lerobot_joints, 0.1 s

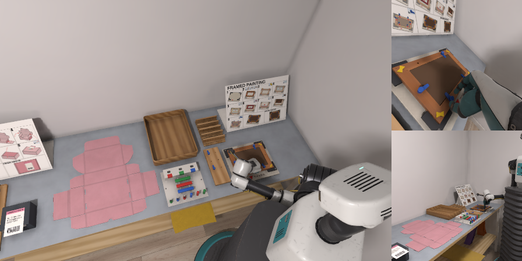R joints -17 12 107 -25 -108 118, 214 -399 57, 1 -6 -100, -49 -87 4, 11, tips 15 28 124, 16 62 125, 7 45 64, -10 42 57, -22 41 52. Torso joints 450. Base. Camera 256 311 1292, 22 -53 -82, -89 -46 6
{"j1.pos": -16.9, "j2.pos": 11.6, "j3.pos": 106.6, "j4.pos": -24.7, "j5.pos": -108.0, "j6.pos": 117.7, "grip.pos": 11, "thumb_x.pos": 15.0, "thumb_y.pos": 27.8, "thumb_z.pos": 124.0, "index_x.pos": 15.6, "index_y.pos": 62.4, "index_z.pos": 125.2, "middle_x.pos": 6.7, "middle_y.pos": 44.6, "middle_z.pos": 64.1, "ring_x.pos": -9.9, "ring_y.pos": 42.3, "ring_z.pos": 56.9, "little_x.pos": -21.9, "little_y.pos": 41.1, "little_z.pos": 51.8, "t1.pos": 449.8, "forward.pos": 0.0, "left.pos": 0.0, "turn_left.pos": 0.0}

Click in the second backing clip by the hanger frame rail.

{"j1.pos": -16.9, "j2.pos": 12.0, "j3.pos": 108.2, "j4.pos": -24.5, "j5.pos": -109.5, "j6.pos": 117.1, "grip.pos": 14, "thumb_x.pos": 15.1, "thumb_y.pos": 27.2, "thumb_z.pos": 124.0, "index_x.pos": 15.2, "index_y.pos": 67.0, "index_z.pos": 124.8, "middle_x.pos": 6.7, "middle_y.pos": 43.5, "middle_z.pos": 69.8, "ring_x.pos": -9.9, "ring_y.pos": 41.0, "ring_z.pos": 61.5, "little_x.pos": -21.4, "little_y.pos": 40.0, "little_z.pos": 56.0, "t1.pos": 449.9, "forward.pos": -0.1, "left.pos": 0.0, "turn_left.pos": 0.0}
